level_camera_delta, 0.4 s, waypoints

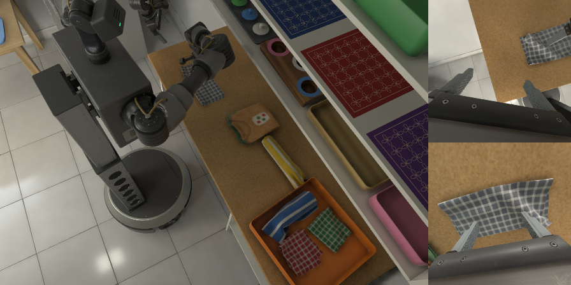R -35 1279 993, 1 100 1, -47 -1 88, 91. L -213 1180 1186, 42 90 9, -2 11 -99, 110. Base. Camera 2175, 2 90 44, 100 -2 0

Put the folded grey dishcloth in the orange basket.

R499539500500500500500 L500500500 B500500500
